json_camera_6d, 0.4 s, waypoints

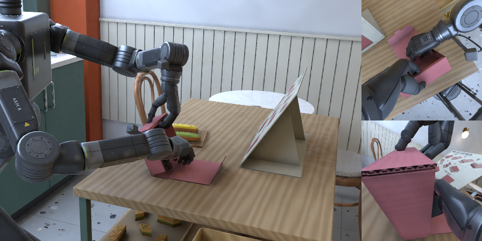R -23 131 1369, -4 68 73, 60 -57 57, 19, tips 16 32 123, 21 66 125, 4 66 125, -13 67 122, -27 69 109. L -92 5 1368, -71 66 27, -66 -74 7, 5, tips 14 -41 123, 20 -61 125, 4 -61 124, -13 -59 121, -28 -61 109. Base. Camera 1443, 4 -95 -32
{"right": {"position": [-0.023, 0.131, 1.369], "rotation": [-0.801, -0.458, 0.385, 0.597, -0.569, 0.565], "gripper": 0.019, "thumb": [0.016, 0.032, 0.123], "index": [0.021, 0.066, 0.125], "middle": [0.004, 0.066, 0.125], "ring": [-0.013, 0.067, 0.122], "little": [-0.027, 0.069, 0.109]}, "left": {"position": [-0.092, 0.005, 1.368], "rotation": [-0.247, 0.124, -0.961, -0.665, -0.743, 0.075], "gripper": 0.005, "thumb": [0.014, -0.041, 0.123], "index": [0.020, -0.061, 0.125], "middle": [0.004, -0.061, 0.124], "ring": [-0.013, -0.059, 0.121], "little": [-0.028, -0.061, 0.109]}, "base": [0.000, 0.000, 0.000]}

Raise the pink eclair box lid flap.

{"right": {"position": [-0.024, 0.132, 1.370], "rotation": [-0.800, -0.461, 0.384, 0.598, -0.562, 0.571], "gripper": 0.049, "thumb": [0.016, 0.004, 0.124], "index": [0.021, 0.073, 0.125], "middle": [0.004, 0.073, 0.125], "ring": [-0.013, 0.074, 0.122], "little": [-0.027, 0.075, 0.109]}, "left": {"position": [-0.090, 0.005, 1.368], "rotation": [-0.246, 0.121, -0.962, -0.675, -0.733, 0.081], "gripper": 0.000, "thumb": [0.016, -0.068, 0.111], "index": [0.020, -0.041, 0.117], "middle": [0.004, -0.057, 0.122], "ring": [-0.012, -0.055, 0.120], "little": [-0.027, -0.058, 0.108]}, "base": [0.000, 0.000, 0.000]}
